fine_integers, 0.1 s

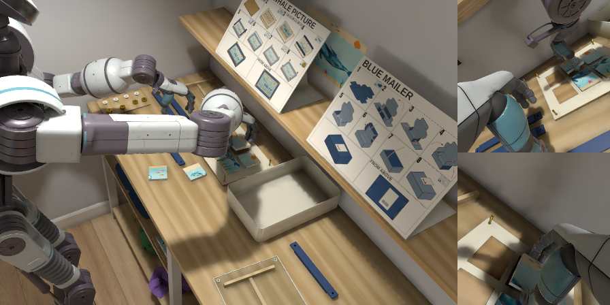R 808 29 54, -10 -10 -99, 100 -2 -9, 65, tips 21 14 153, 34 100 155, 9 100 155. L 616 209 140, 1 -1 -100, -100 -1 -1, 82, tips 21 -7 153, 33 -109 154, 9 -109 154. Base. Camera -12 -1177 1342, 39 62 -68, 87 -50 5
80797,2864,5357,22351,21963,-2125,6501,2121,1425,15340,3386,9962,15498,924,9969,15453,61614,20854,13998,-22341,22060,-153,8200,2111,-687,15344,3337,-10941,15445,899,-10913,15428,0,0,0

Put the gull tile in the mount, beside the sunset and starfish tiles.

80847,2706,4468,22320,21980,-2079,4987,2216,2839,15240,3336,9230,15455,896,9240,15329,61626,20842,13986,-22342,22061,-150,8241,2116,-654,15343,3336,-10960,15445,898,-10930,15430,3,2,0
